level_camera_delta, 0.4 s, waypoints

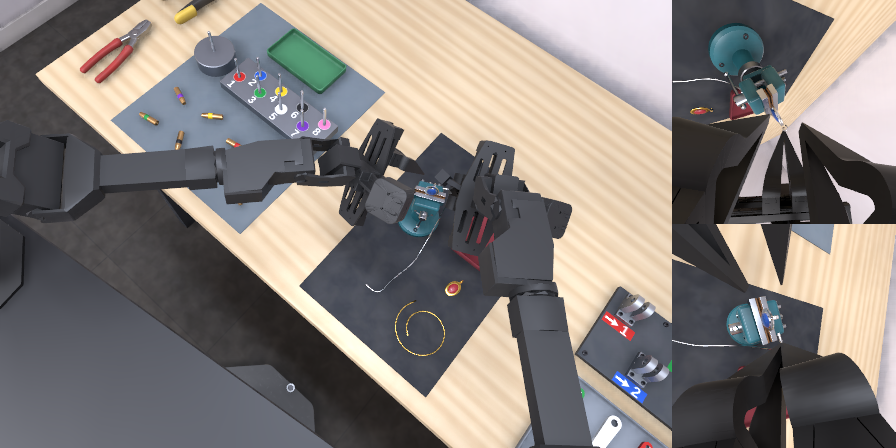R 208 636 307, -4 86 51, 24 -49 84, 0. L 144 632 321, 82 55 15, 33 -67 67, 29. Camera 771, 4 93 37, 100 -4 0

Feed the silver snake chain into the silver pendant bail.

R493499503500499500500 L500500500500500500500
